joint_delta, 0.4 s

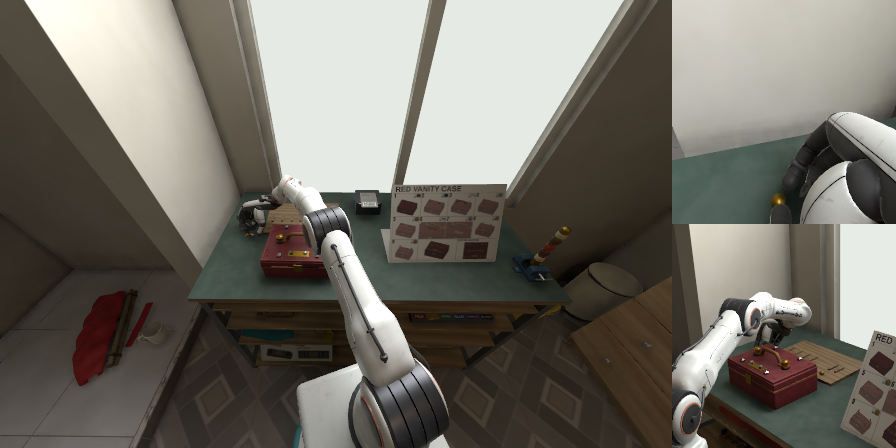R joints -6 65 47 35 69 -66, 800 290 16, -32 43 -84, 78 62 2, 8, tips 24 45 155, 25 89 157, 9 61 105, -14 57 94, -30 56 84. Torso joints 496. Base. Camera 23 132 708, 70 -22 -68, -30 -95 0

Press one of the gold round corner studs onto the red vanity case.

R497508492501497503499t500500500i500500500m500500500r500500500l500499500
